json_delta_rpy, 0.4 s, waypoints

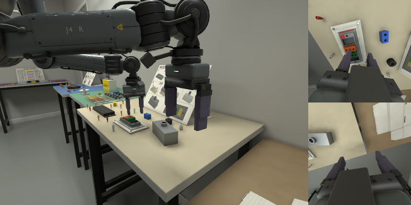R 268 -369 155, 0 0 -100, -14 -99 0, 94. L 345 -8 67, 1 0 -100, 93 -38 1, 48. Base. Camera 2 -600 280, 59 77 -25, 79 -61 -2

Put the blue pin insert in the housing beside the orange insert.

{"right": {"position": {"x": 0.1, "y": -0.1, "z": 0.1}}, "left": {"position": {"x": 34.8, "y": 11.5, "z": 1.3}, "rotation": {"roll": 0.0, "pitch": 0.0, "yaw": -25.1}}}
